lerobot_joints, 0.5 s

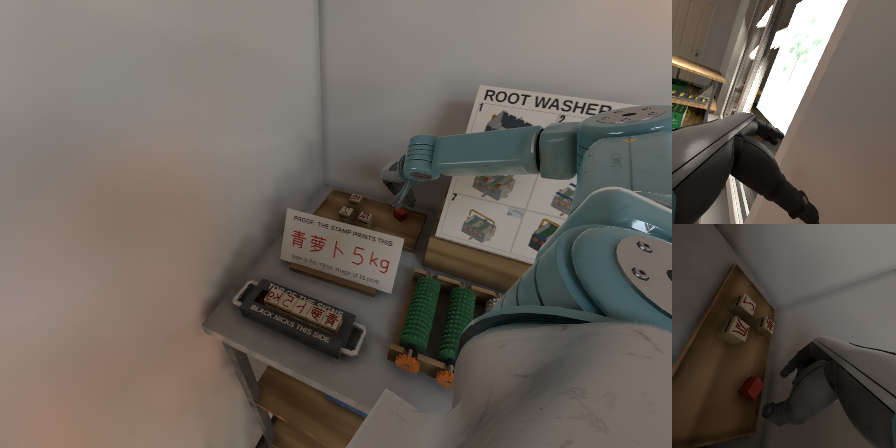R joints 105 94 -122 93 40 -45 37, 398 -675 78, -13 -43 -89, 95 -30 1, 29, tips 15 16 125, 15 77 126, 7 43 74. L joints -29 5 -20 130 97 68 -32, 345 297 83, 92 16 -35, 12 -98 -16, 96, tips 15 12 123, 21 -106 124, 4 -106 125. Torso joints 343. Base. Head -50 41. Camera 110 -65 548, 48 -59 -65, -77 -64 0
{"right_j1.pos": 104.9, "right_j2.pos": 93.6, "right_j3.pos": -122.4, "right_j4.pos": 93.0, "right_j5.pos": 39.6, "right_j6.pos": -44.6, "right_j7.pos": 37.2, "right_grip.pos": 30, "right_thumb_x.pos": 15.0, "right_thumb_y.pos": 16.4, "right_thumb_z.pos": 124.6, "right_index_x.pos": 15.0, "right_index_y.pos": 77.0, "right_index_z.pos": 125.8, "right_middle_x.pos": 6.6, "right_middle_y.pos": 43.2, "right_middle_z.pos": 74.0, "left_j1.pos": -28.6, "left_j2.pos": 4.9, "left_j3.pos": -20.1, "left_j4.pos": 130.5, "left_j5.pos": 97.1, "left_j6.pos": 67.7, "left_j7.pos": -31.6, "left_grip.pos": 100, "left_thumb_x.pos": 15.1, "left_thumb_y.pos": 11.9, "left_thumb_z.pos": 123.1, "left_index_x.pos": 21.2, "left_index_y.pos": -105.6, "left_index_z.pos": 124.3, "left_middle_x.pos": 4.1, "left_middle_y.pos": -106.2, "left_middle_z.pos": 125.3, "t1.pos": 343.3, "forward.pos": 0.0, "left.pos": 0.0, "turn_left.pos": 0.0, "pan.pos": -50.4, "tilt.pos": 40.6}

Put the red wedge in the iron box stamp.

{"right_j1.pos": 101.9, "right_j2.pos": 90.6, "right_j3.pos": -125.0, "right_j4.pos": 90.2, "right_j5.pos": 36.3, "right_j6.pos": -41.8, "right_j7.pos": 44.1, "right_grip.pos": 30, "right_thumb_x.pos": 14.8, "right_thumb_y.pos": 16.5, "right_thumb_z.pos": 124.6, "right_index_x.pos": 15.0, "right_index_y.pos": 77.1, "right_index_z.pos": 125.8, "right_middle_x.pos": 6.6, "right_middle_y.pos": 43.2, "right_middle_z.pos": 74.1, "left_j1.pos": -28.6, "left_j2.pos": 4.9, "left_j3.pos": -20.1, "left_j4.pos": 130.5, "left_j5.pos": 97.1, "left_j6.pos": 67.7, "left_j7.pos": -31.6, "left_grip.pos": 100, "left_thumb_x.pos": 15.1, "left_thumb_y.pos": 11.9, "left_thumb_z.pos": 123.1, "left_index_x.pos": 21.2, "left_index_y.pos": -105.6, "left_index_z.pos": 124.3, "left_middle_x.pos": 4.1, "left_middle_y.pos": -106.1, "left_middle_z.pos": 125.3, "t1.pos": 343.4, "forward.pos": -0.1, "left.pos": 0.0, "turn_left.pos": 0.0, "pan.pos": -50.3, "tilt.pos": 40.6}
